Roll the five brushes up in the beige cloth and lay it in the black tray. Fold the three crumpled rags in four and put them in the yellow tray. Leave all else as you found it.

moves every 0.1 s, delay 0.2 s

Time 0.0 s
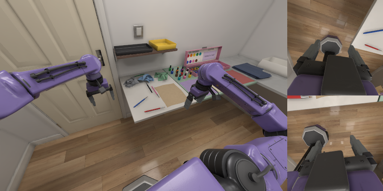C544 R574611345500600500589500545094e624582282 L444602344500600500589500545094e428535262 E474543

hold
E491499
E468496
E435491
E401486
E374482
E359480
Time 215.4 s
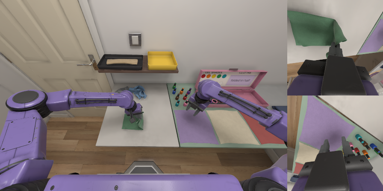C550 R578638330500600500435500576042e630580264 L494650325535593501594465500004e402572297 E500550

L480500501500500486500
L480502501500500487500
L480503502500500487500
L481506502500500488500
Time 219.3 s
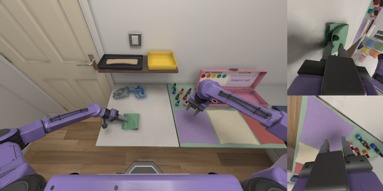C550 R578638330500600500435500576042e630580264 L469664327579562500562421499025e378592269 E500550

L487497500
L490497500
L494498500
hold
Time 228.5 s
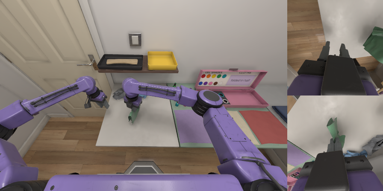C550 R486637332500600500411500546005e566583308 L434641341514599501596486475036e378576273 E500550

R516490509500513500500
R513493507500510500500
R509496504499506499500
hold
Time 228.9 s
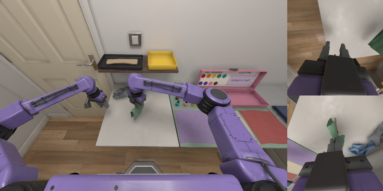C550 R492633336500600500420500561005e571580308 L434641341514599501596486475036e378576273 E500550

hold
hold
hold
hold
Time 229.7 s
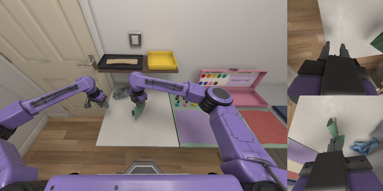C550 R494632337501600499423501563005e572578307 L434641341514599501596487475036e378576273 E500550

R508483501503505501500
R514471503504509501500e517485497
R518461504505511502500
R521455507506514502500
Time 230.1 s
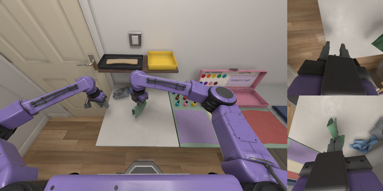C550 R496627337500600503426498567005e575575307 L434641341514599501596486475036e378576273 E500550

R523454508507514502500
R523454510507515501500e519473492
R522454512507515502500
R522454514507515502500
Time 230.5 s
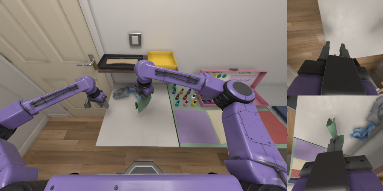C550 R502614339498599510437491577005e581568305 L434641341514599501596486475036e378576273 E500550

R522455515508515502500
R522455516508515502500e512475489
R522455517508515502500e509478490
R522455519508515503500e509481490
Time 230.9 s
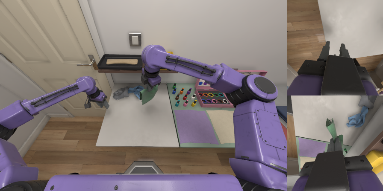C550 R510598344498598519452482586005e587559302 L434641341514599500596486475036e378576273 E500550

R522455520509514503500e509482490
R521456522510512504500e507484491
R520457524511510504500e506487492
R519458526511510504500e504489493
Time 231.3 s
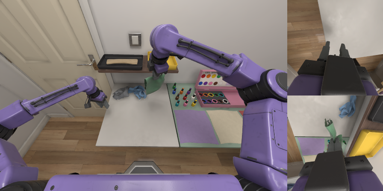C550 R518580352499595530470471591005e591551298 L434641341514599501596486475036e378576273 E500550

R519458528511510504500e501490495
R518460531511510504500
R518463534511510504500
R515470538512511505500
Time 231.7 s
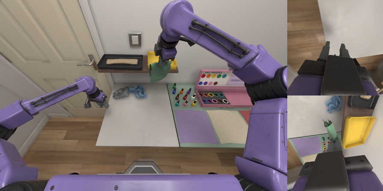C550 R524568360498591541481460589005e592548296 L434641341514599501596487475036e378576273 E500550

R513478541513510505500
R509488542512508504500e491507507
R507494543510504502500e489510509
R504499542508502501500e485511511
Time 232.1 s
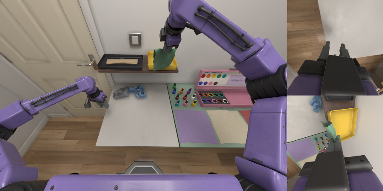C550 R529558373499585553494447585005e590545296 L434641341514599501596487475036e378576273 E500550

R503501542507501501500
R502502542507501501500
R502502542508501501500
R502502542508501501500
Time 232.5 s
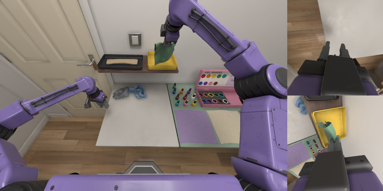C550 R531557387499580560498440580005e585548299 L434641341514599501596487475036e378576273 E500550

R501503541508501501500e478507507
R501505537508500500500e479509508
R500507532507500500500
R499509526506500500500
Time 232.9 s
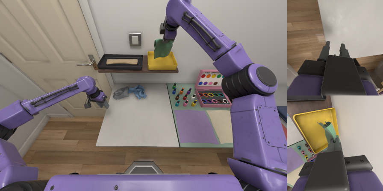C550 R532558402499575566500434575004e577550302 L434641341514599501596487475036e378576273 E500550

R499512520
R499516516503500500500
R499518512
R500516509502500500500
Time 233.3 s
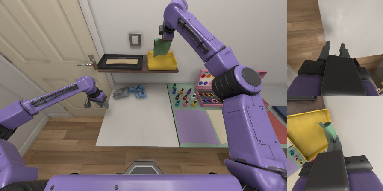C550 R532561411500571570500430571004e571552304 L434641341514599501596487475036e378576273 E500550

R500513505
hold
R500503501
hold
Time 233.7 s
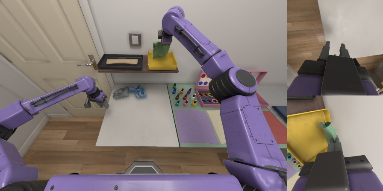C550 R532566414500570572500428570004e570554304 L434641341514599501596487475036e378576273 E500550

hold
hold
hold
R500499502501500500500
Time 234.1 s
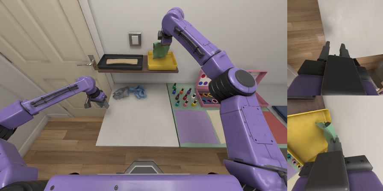C550 R532567414500570572500428570004e570555305 L434641341514599501596486475036e378576273 E500550

R500498505502500500500
R499497510503500500500
R499496514504500500500
R499498514505499500500
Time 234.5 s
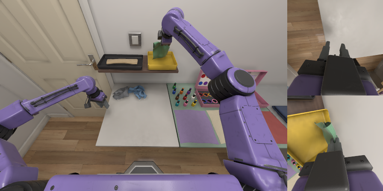C550 R531566415500569573500427569004e570555305 L434641341514599501596487475036e378576273 E500550

R499500510505499500500
R500506503
R501509497
R501509491499500500500e516507501
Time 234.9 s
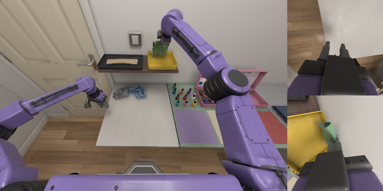C550 R531566419499565576499424565004e566555305 L434641341514599501596486475036e378576273 E500550

R500507486497500500500
R500505484496500500500
R500505483496500500500
R501506483496500500500
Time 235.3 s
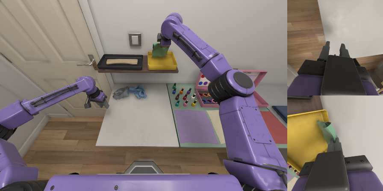C550 R531569416499566575499425566004e571557305 L434641341514599501596486475036e378576273 E500550

R500508484495500500500
R501511486495500500500
R500512487494500500500
R500514488494500500500
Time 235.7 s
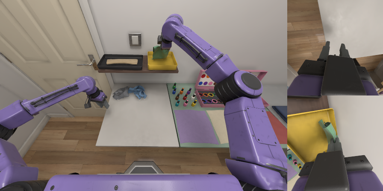C550 R531571411499569572499428569004e576557305 L434641341514599501596486475036e378576273 E500550

R500514488495500500500
R500515489495500500500
R501514489495500500500e505506501
R500514489494500500500
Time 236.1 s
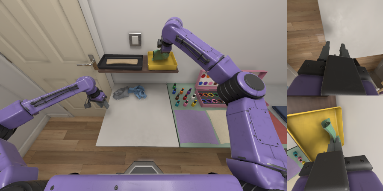C550 R531576406499574568499432574004e579558304 L434641341514599501596486475036e378576273 E500550

R500514489493500500500
R500515489493500500500
R500515489492500500500
R500516490492500500500
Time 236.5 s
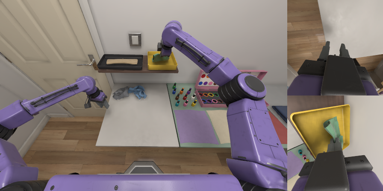C550 R531581403499578562499438578004e581560304 L434641341514599501596486475036e378576273 E500550

R500515491492500500500
R500515494493500500500
R500513496495500500500
R500512497496500500500
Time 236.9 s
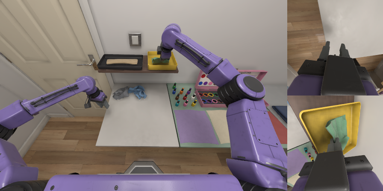C550 R531586399499584555499445584004e581560304 L434641341514599501596487475036e378576273 E500550

R500511497496500500500
R500510498
R500507499497501500500e497507501
R500504499e498505501
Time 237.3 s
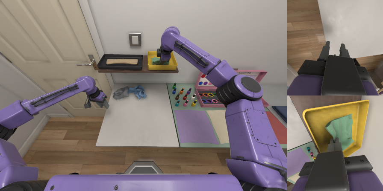C550 R531590398499586550499450586004e580561305 L434641341514599501596487475036e378576273 E500550

hold
hold
hold
R500499500500500500510
R500499500500500500513
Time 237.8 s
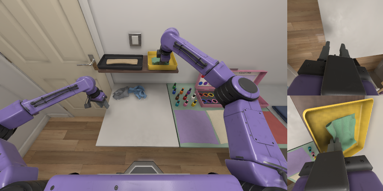C550 R531592398499587549499451587004e580563305 L434641341514599501596486475036e378576273 E500550

R500498500
R500498500500500500497
R501498500
R500499500500500500503
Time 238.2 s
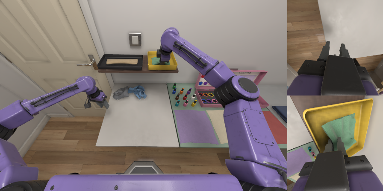C550 R531592398499587549499451587017e580563305 L434641341514599501596487475036e378576273 E500550

hold
hold
hold
hold
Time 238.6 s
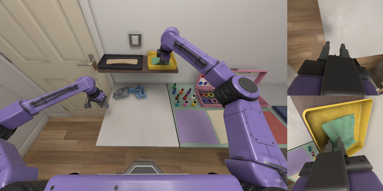C550 R531591398499587549499451587017e579562305 L434641341514599501596486475036e378576273 E500550

R501498498
R501496497
R501493495
R500491494
R499489493
R500488492500500500503
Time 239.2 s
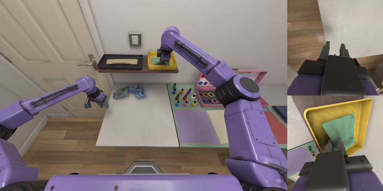C550 R532590397500587549499451587017e580562305 L434641341514599501596486475036e378576273 E500550

R500487491
R500484491
R500482490
R500482490
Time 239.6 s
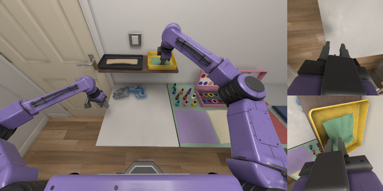C550 R531586395500587549499451587020e582560304 L434641341514599501596486475036e378576273 E500550

R500485491
R500488494e502498498
hold
R500497499
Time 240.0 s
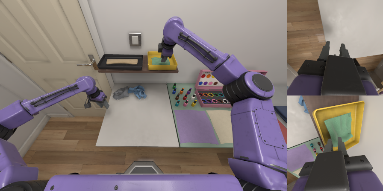C550 R531580391500587549499451587020e583556303 L434641341514599501596486475036e378576273 E500550

hold
hold
R502499489499503501504
R503498478498506503509
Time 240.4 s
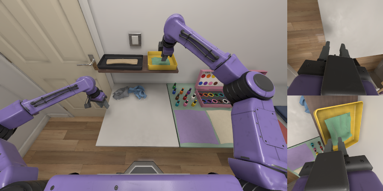C550 R531579391499587549499451587020e583557303 L434641341514599501596487475036e378576273 E500550

R506497464496511505500
R508497454494514507505e528492486
R509498450493517508500e528492485
R509500450492518508500
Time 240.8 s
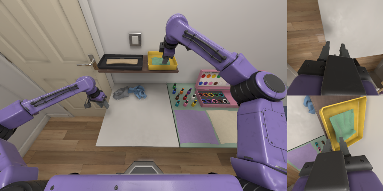C550 R532578383500588547509454588034e588555301 L434641341514599501596486475036e378576273 E500550

R508503453492518508500
R508506456492518508500
R509516459493519507500e523497484
R509526461493519507503e522503486
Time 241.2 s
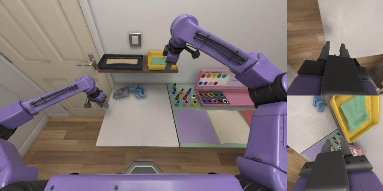C550 R535578366500592539531463587034e597552295 L434641341514599501596486475036e378576273 E500550

R509538464493519506500e522509487
R508546468494518506500e521512488
R507552472494517506500e519516490
R507552476495515505500e517518492
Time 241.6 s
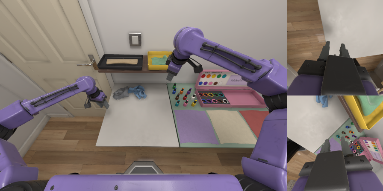C550 R538587353500595533552472580037e605552290 L434641341514599501596486475036e378576273 E500550

R506545481495512504500e513516494
R504535486496509503500e509513496
R502521492
R500510496499503501500
